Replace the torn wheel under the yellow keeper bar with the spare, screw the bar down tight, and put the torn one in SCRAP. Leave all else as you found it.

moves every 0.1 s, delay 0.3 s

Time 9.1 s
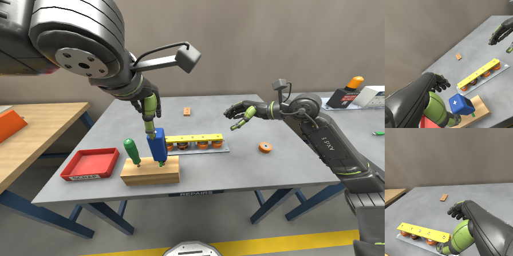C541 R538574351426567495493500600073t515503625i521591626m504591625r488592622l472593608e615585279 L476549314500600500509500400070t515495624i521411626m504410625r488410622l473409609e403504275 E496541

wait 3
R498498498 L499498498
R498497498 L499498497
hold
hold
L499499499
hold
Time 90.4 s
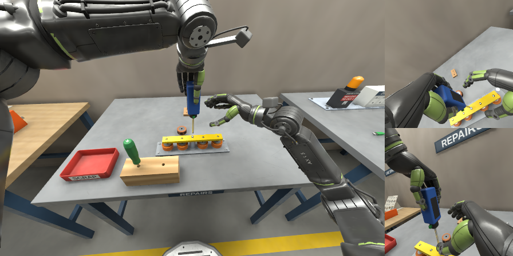C541 R518563346417554510487462592073t515503624i521592625m504590625r488591621l473590609e606595280 L503547347501600500509500400036t515479624i521428626m504427625r488428622l473431609e434505291 E496541

R524513509484502494500
R521511508487502494500
R515508505491501495500
R509504502494501497500
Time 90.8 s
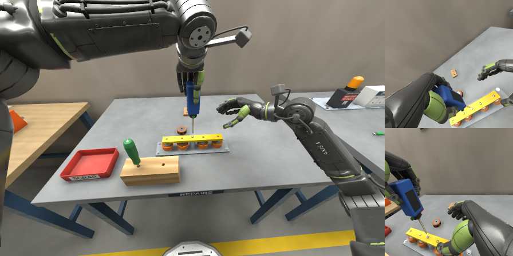C541 R531570350423563499487486598073t515503624i521591625m504590625r488591621l473590609e613588279 L503547347501600500509500400036t515479624i521428626m504427625r488428622l473431609e433505291 E496541

R503501500
hold
R499499499500500500500
hold
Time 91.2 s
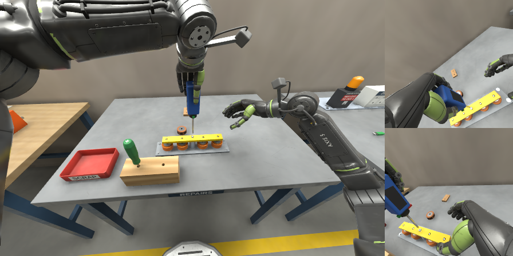C541 R537573352426567492489500599073t515503624i521591625m504590625r488591621l473590609e614584280 L503547347501600500509500400036t515479624i521428626m504427625r488428622l473431609e433505291 E496541

hold
L499501498
L499503498
L499504498
L499503499
L499501499
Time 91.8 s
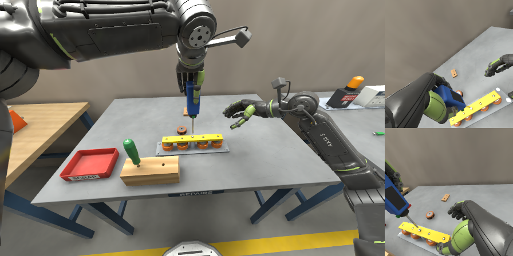C541 R537574352426567491489500599073t515503624i521591625m504590625r488591621l473590609e614584280 L503547346501600500509500400036t515479624i521428626m504427625r488428622l473431609e433505291 E496541

hold
hold
hold
hold
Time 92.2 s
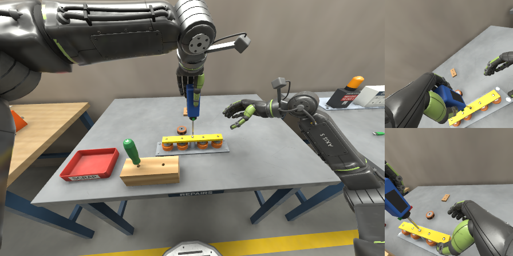C541 R537574352426567492489500599073t515503624i521591625m504590625r488591621l473590609e614584280 L503549346501600500509500400036t515479624i521428626m504427625r488428622l473431609e433506292 E496541

L498498498
L497498498
L497498499
hold
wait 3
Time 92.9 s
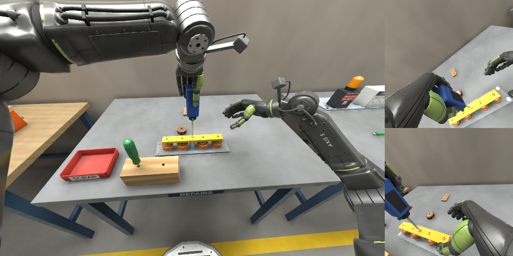C541 R537574352426567492489500599073t515503624i521591625m504590625r488591621l473590609e614584280 L502549346501600500509500400036t515479624i521428626m504427625r488428622l473431609e432506292 E496541

hold
L500497498
hold
hold
L499498499
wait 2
L499500499
L499502499
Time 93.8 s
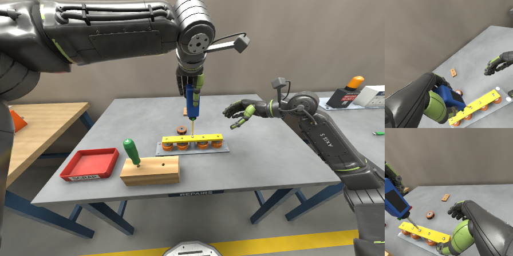C541 R537574352426567492489500599073t515503624i521591625m504590625r488591621l473590609e614584280 L503549346501600500509500400036t515479624i521428626m504427625r488428622l473431609e433506292 E496541

L499504498
L499505498
L499505499
L499507499
L498508499
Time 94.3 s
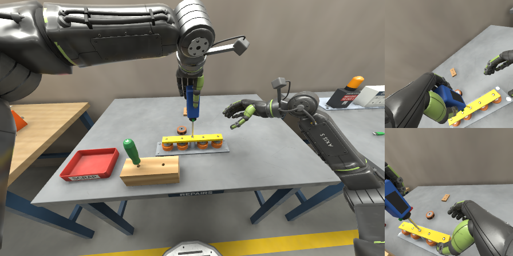C541 R537574352426567492489500599073t515503624i521591625m504590625r488591621l473590609e614584280 L503551346501600500509500400036t515479624i521428626m504427625r488428622l473431609e432507292 E496541

L498509499
L498508500
hold
hold
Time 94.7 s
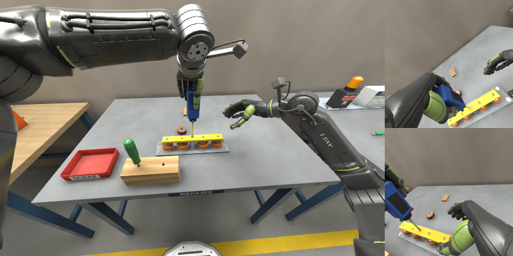C540 R537574352426567492489500599073t515503624i521591625m504590625r488591621l473590609e614584280 L503552347501600501509501400036t516479624i521428626m504428625r488428621l473431609e432507293 E496541

hold
hold
hold
hold
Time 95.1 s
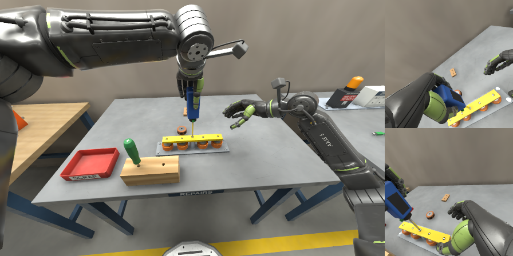C540 R537574353426567492489500599073t515503624i521591625m504590625r488591621l473590609e614584280 L503552347501600501509501400036t516479624i521428626m504428625r488428621l473431609e432507293 E496541

hold
L499507499
hold
L498507499
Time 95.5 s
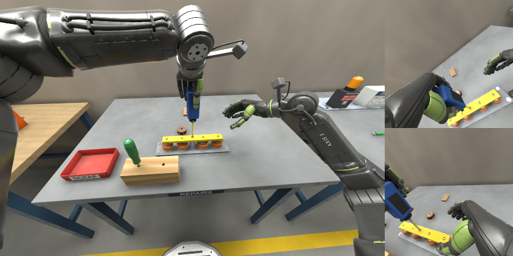C541 R537574352426567492489500599073t515503624i521591625m504590625r488591621l473590609e614584280 L503552347501600501509501400036t516479624i521428626m504428625r488429621l473431609e432507293 E496541

L498507499
hold
hold
Lt502465487i499520494r500503500
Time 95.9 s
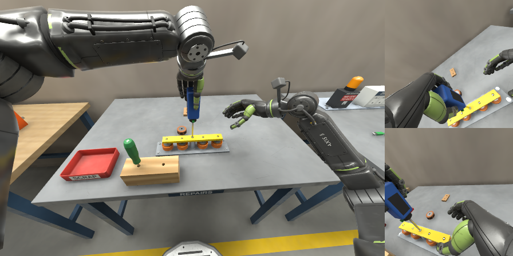C541 R537574352426567492489500599073t515503624i521591625m504590625r488591621l473590609e614584280 L503552347501600501509501400036t516479624i521428626m504428625r488429621l473431609e432507293 E496541

L498507499
hold
L498507499
L499507499
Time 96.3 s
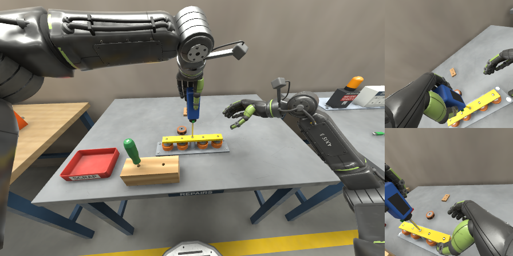C541 R537574352426567492489500599073t515503624i521591625m504590625r488591621l473590609e614584280 L503552347501600501509501400036t516479624i521428626m504428625r488428621l473431609e432507293 E496541

hold
L499508499
hold
L498507498
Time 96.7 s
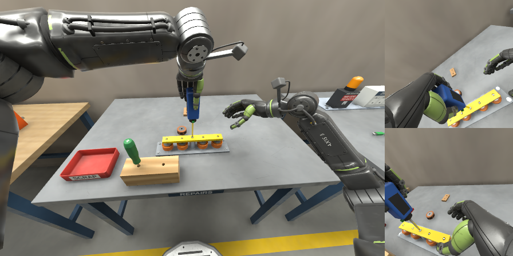C541 R537574352426567492489500599073t515503624i521591625m504590625r488591621l473590609e614584280 L503553347501600501509501400036t516478624i521427625m504427625r487428622l473431609e432508293 E496541

hold
L498507499
Lt501466488r501504499
L498508499
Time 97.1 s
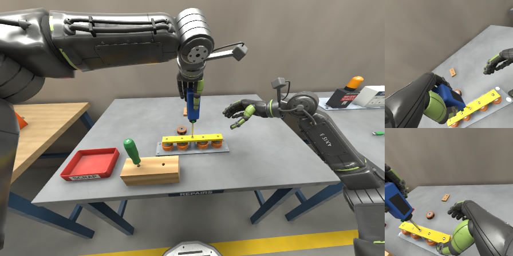C541 R537574352426567492489500599073t515503624i521591625m504590625r488591621l473590609e614584281 L503553347501600501509501400036t516478624i521427625m504427625r487428622l473431609e432508293 E496541

hold
L501507498t491468488i501523494m501507498r500503500
L502507498t485469489i502524494
Lt483469489
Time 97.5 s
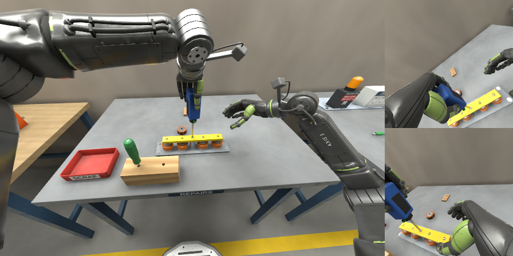C540 R537574352426567492489500599073t515503624i521591625m504590625r488591621l473590609e614584281 L502553347501600501510501400034t524477624i519425625m504429625r488431621l473431609e432508293 E496541

Lt482469488r500503500
L501508498
Lt480468488i503525494r500503499
Lr499500500
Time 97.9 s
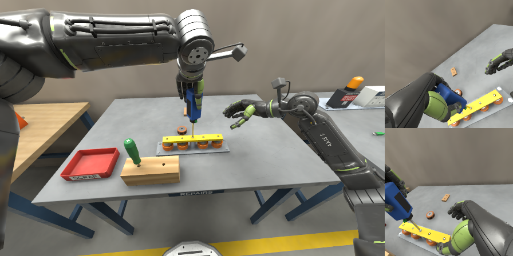C541 R538574353426567492489500599073t515503624i521591625m504590625r488591621l473590609e614584280 L502553347501600502511502401033t528475623i517425625m504431624r488434621l473431609e433508293 E496541

hold
hold
hold
hold
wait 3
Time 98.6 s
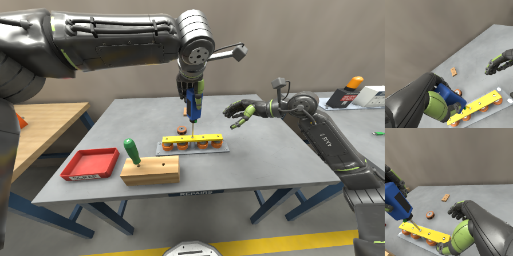C540 R537574353426567492489500599073t515503624i521591625m504590625r488591621l473590609e614584280 L503553347501600502512502401033t527476624i517425625m504430624r487436621l473431609e433508293 E496541

L499506498499500501500t481469488i504526493m502507498
L499504498499497501500
L500503499499493500500
L500502499499489500500
L499502498499487500500i501524494m501507498
L499501498499487500500t484467487i501523494r501503499
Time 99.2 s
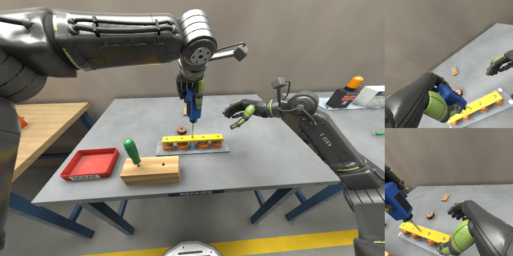C541 R537574352426567492489500599073t515503624i521591625m504590625r488591621l473590609e614584280 L502553347501600502516502401034t526476624i520425625m504430625r487435621l473431609e434507293 E496541

L499500498499487500500t485467487i500522494m500507498r501506498
L498499498500487500500
L498497498500489500500i500520495r501507498
L498495498500492500500e511496498
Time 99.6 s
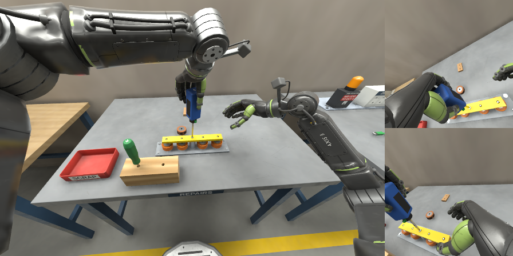C541 R537574352426567491489500599073t515503624i521591625m504590625r488591621l473590609e614584280 L503553347501600501536501407036t519478624i522426625m505428625r487432622l473431609e440506293 E496541

L499494498500493500500t492466488i500518496
L499494498500494500500
L499493498500497500500t495466488i499516496
hold
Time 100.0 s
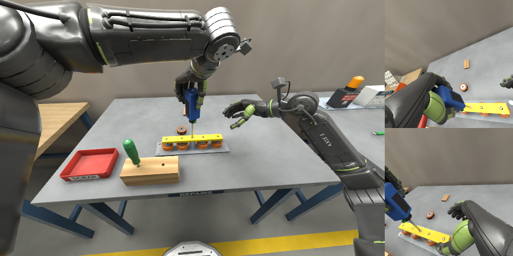C541 R537574352426567491489500599073t515503624i521591625m504590625r488591621l473590609e614584280 L503553347500600501552500415036t512479624i523428625m505427625r487428622l473431609e445505292 E496541

Lt498466488r501510497
hold
Lt500466488
hold
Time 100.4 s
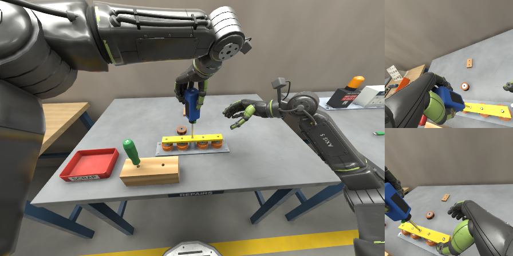C541 R537574352426567491489500599073t515503624i521591625m504590625r488591621l473590609e614584279 L503553346500600501558500418036t509479624i523429625m505427625r487428623l473431609e447505292 E496541

Lt501466489
hold
L499493498500500500500t502465489i498515496
L499494498500498500500
L499495498500496500500t503465489e505504503
Lt504465489i499516496
L499501500499499500500
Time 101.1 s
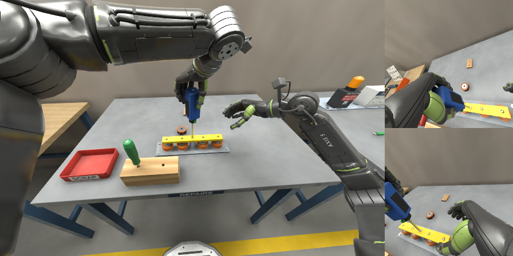C541 R537574352426567492489500599073t515503624i521591625m504590625r488591621l473590609e614584279 L503552347501600502558501419036t510479624i522429625m506427625r487428622l473431609e447505292 E496541

Lt505465488
hold
hold
Lt505465488i499517495r501509497
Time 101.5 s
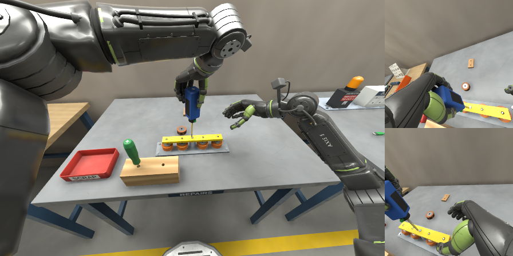C541 R537574352426567491489500599073t515503624i521591625m504590625r488591621l473590609e614584280 L503552347501600501561500421036t511479624i522429625m506427625r487428622l473431609e448506293 E496541

hold
hold
L499497499
L499496499500503500500
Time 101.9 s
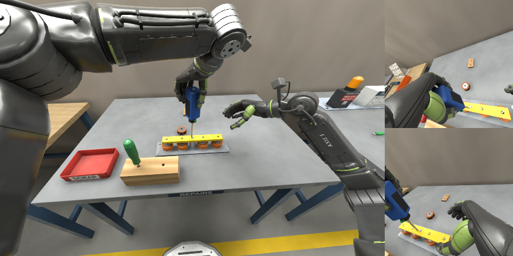C541 R537574352426567492489500599073t515503624i521591625m504590625r488591621l473590609e614584280 L503552347500600501561500421036t513479624i522428626m506427625r487429622l473431609e448506293 E496541

L499494498500506500500t504465488m499508498r501507498
L498494498500509500500
L498494498500513500500
L498495499500515500500
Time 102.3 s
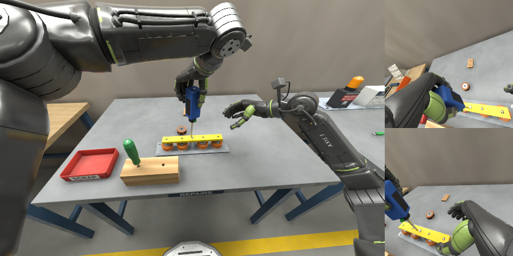C541 R537574352426567492489500599073t515503624i521591625m504590625r488591621l473590609e614584280 L503551347500600500558500419036t514479624i521428625m505428625r487429621l473431609e448506293 E496541

L499495499500517499500
L499496499499517499500
L498495499499517500500
L499495498500516500500
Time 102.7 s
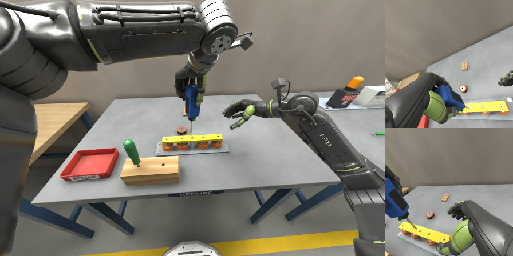C541 R537574352426567492489500599073t515503624i521591625m504590625r488591621l473590609e614584280 L502550347501600501542500409036t515479624i521428626m505428625r487429621l473431609e442506293 E496541

L499496498500514500500e488502499
L499497498500511500500e491501499
L498497499500508500500
L499497499
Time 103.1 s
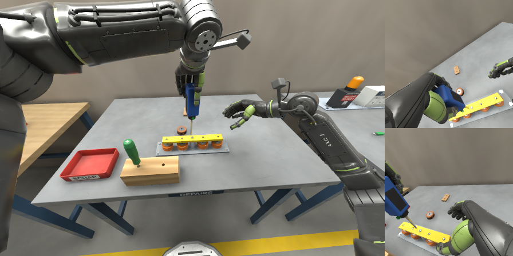C541 R537574352426567492489500599073t515503624i521591625m504590625r488591621l473590609e614584280 L503549347501600500518499402036t515479624i521428626m505428625r487429621l473431609e435507293 E496541

L499498499500501499500
hold
L499498499500500500500
Lt504465488
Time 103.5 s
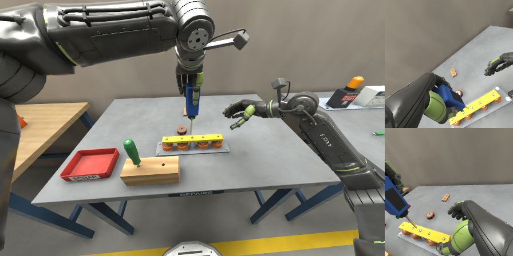C541 R537574352426567492489500599073t515503624i521591625m504590625r488591621l473590609e614584280 L502548347501600499508499400036t515479624i521428626m505428625r487429621l473431609e432508293 E496541

hold
hold
R494496499499500500500
R489493500497500501500
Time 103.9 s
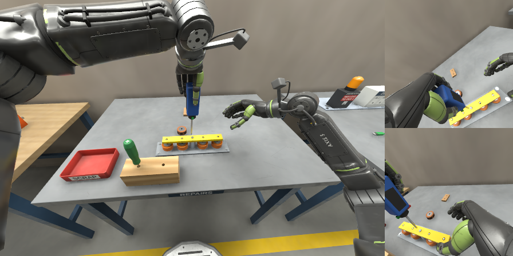C541 R537574352426567492489500599073t515503624i521591625m504590625r488591621l473590609e614584280 L502548347502600499508499400036t516479624i521428626m505428625r487429621l473431609e432508293 E496541

R480490500495500502500
R472486501492500503500
R464482501490500504500
R460480500490500504500
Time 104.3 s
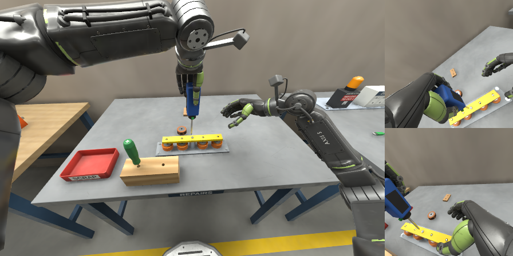C541 R534572352425566489489503599073t515503624i521591625m504590625r488591621l473590609e613584282 L502548347502600499508499400036t517479624i521427626m505428625r487430621l473431609e432508293 E496541

R460482499491500504500e471495528
R463486497493500503500e472496523
R467491495495500502500
R470494493
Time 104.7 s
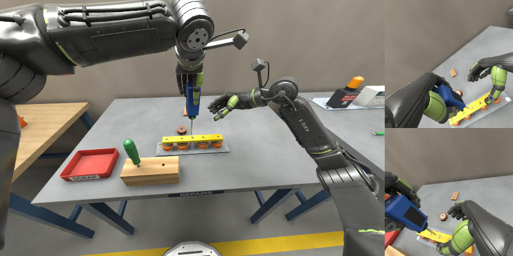C541 R519565352422559480488516598073t515503624i521591625m504590625r488591621l473590609e603581293 L502548347502600499508499400036t517479624i521427626m505428625r487430621l473431609e432508293 E496541

R475497493 L499498498
R480498494500500500500 Lt501466488i500519495
R486498495
R491498496t500508500i500492500m500494500r500493500l499495500
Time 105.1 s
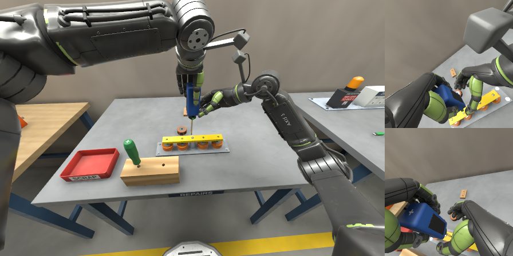C541 R505562350421556477487522597073t515503624i521591625m504590625r488591621l473590609e593580301 L503548347502600499508499400036t517479624i521427626m505428625r487430621l473431609e433508293 E496541

R495499497t500514500i500486500m500488500r500487500l499489500
R497499498i500486500m500488500r500487500l500489500
Rt500503500i500498500m500499500r500494500l500496500
Rt501512499i500496500m501498500r500498500
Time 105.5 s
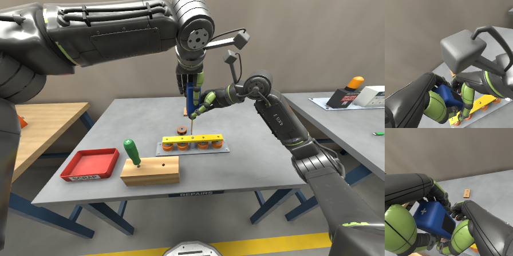C541 R500562349421556477487522597066t515507624i521587625m504587625r488588621l473587609e590580303 L503548346502600499508499400036t516479624i522428626m505428625r487430621l473431609e433508293 E496541

Rt502526495i500490499m501494499
Rt503534492i500484498m500490498l500499500
Rt502530493m500489498l500499500
R500499500500500500500t502527493i499484497m500490499r500493500l500492500
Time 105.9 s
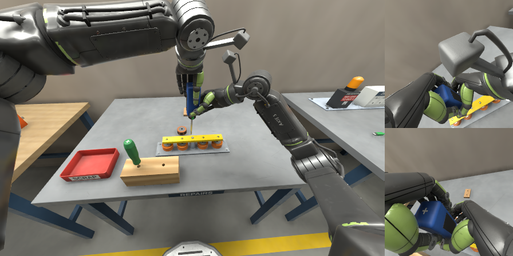C541 R500562349421556477487522597050t515515624i521578625m504583625r488578621l472581609e590580303 L503548347502600499508499400036t516479624i522427626m505428625r487430621l473431609e433508293 E496541

Rt502519495i499490498m500492499r500492500
Rt501513497i500493499m500495499
Rt501510498i500496499m500497499
Rt501506499i500498500m500498500
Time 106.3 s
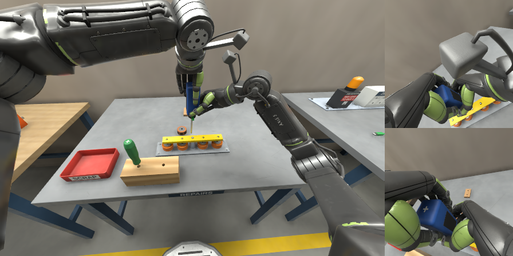C541 R500562348421556476487522597039t515521624i521573625m504577625r488575621l472576609e590580303 L502548347501600500508500400036t516478624i522427626m505427625r487429621l473431609e432508293 E496541

Rt500503500i500499500m500499500r500501500
Rt499500500i500501500m500501500r500502500l500502500
Rt500498500i500503500m500504500r500505500l500504500
Rt500497500i500506500m500506500r500506500l500506500
Rt500484499i500516500m500515500r500518500l500518499
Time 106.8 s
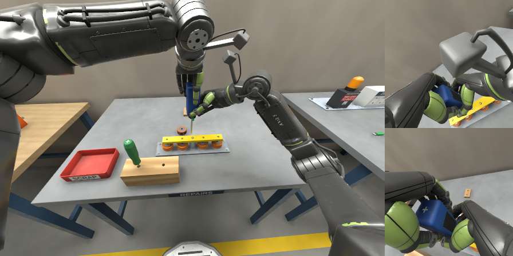C541 R500562348421556476487522597042t515518624i521573625m504577625r488571621l472573609e590580303 L502548347502600500508500400036t516478624i522427626m505427625r487429621l473431609e432508293 E496541

Rt501483499i500515500m500511500
R499499499t501487500m500507500r500512500
Rt500497500
Rl500501500
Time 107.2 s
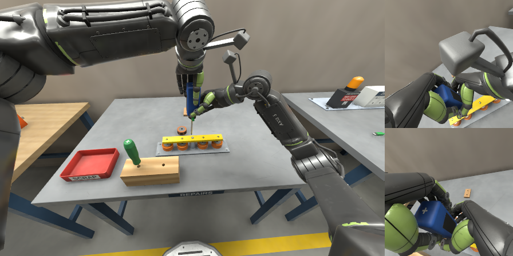C541 R500562349421556476487522597062t515509624i521584625m504587625r488583622l472586610e590580303 L503548346502600499508499400036t516479624i522427626m505427625r487429621l473431609e433508293 E496541

R500499499t500503500r500501500
R503499500
R507499501
R513499503
R518499504
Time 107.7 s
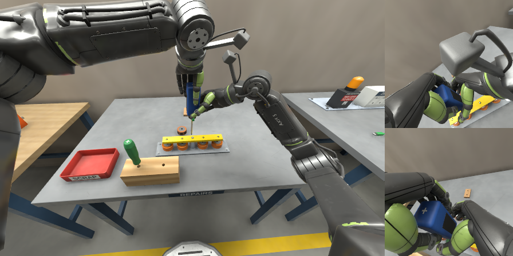C541 R500562349421556476487522597074t515502624i521590625m504591625r488591622l472592608e590580303 L503548346502600499508499400036t516479624i522427626m505427625r487429621l473431609e433508293 E496541

R521499505
R521498505
R516499504
R509499502
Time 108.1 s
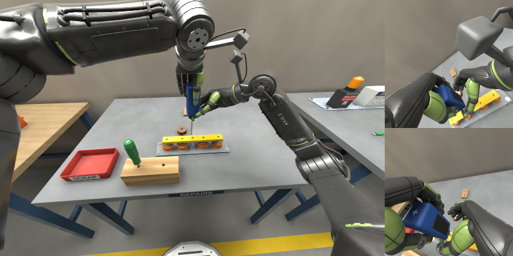C541 R505562350421556476487523597073t515503624i521590625m504591625r488591622l472592608e593580301 L503548346502600499508499400036t516479624i522427626m505427625r487429621l473431609e433508293 E496541

R503499500
hold
hold
R502500498501501499500 L494497498
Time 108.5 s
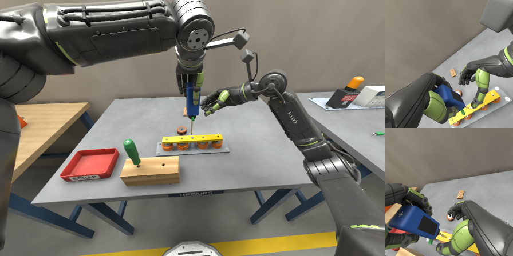C541 R513562353420556476487522597073t515503624i521590625m504591625r488591622l472592608e597579299 L503548346502600499508499400036t516479624i522427626m505427625r487429621l473431609e432508293 E496541

R506502496502502499500 L487496497
R512505493503503498500 L476493496500501499500
R517507491505504498500 L467491493
R522509489507505497500 L460490487499501499500e463501486
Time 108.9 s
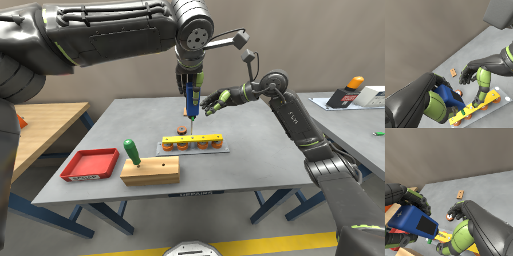C541 R513562353421556477488522597073t515503624i521590625m504591625r488591622l472592608e597579299 L502548346502600499508499400036t516479624i522427626m505427625r487429621l473431609e432508293 E496541

R526511488508506496500 L459490481499502499500e460501482
R528513487508507496500 L464492473499502498500e461502481
R528513487507507496500e524505468 L470494467499502498500e465502480
R525511489506506496500 L479498460499502499500e471502480
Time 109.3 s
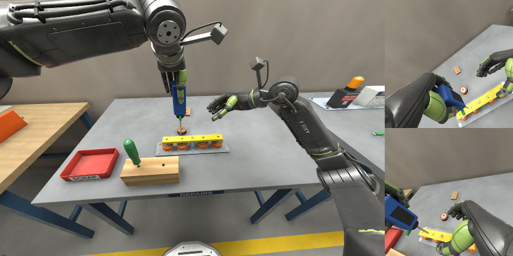C541 R521565350421560486494515599073t515503624i521590625m504591625r488591622l472592608e605581292 L489545343503600499507499400036t516479624i522427626m505427625r487429621l473431609e419508289 E496541

R520509491506505497500 L488500456499502499500e478501482
R514506493504503498500 L495504457498501499500e484499486
R508503496502502498500 L500507463498501499500e490499490
R503501498501501499500 L501509474e494500494
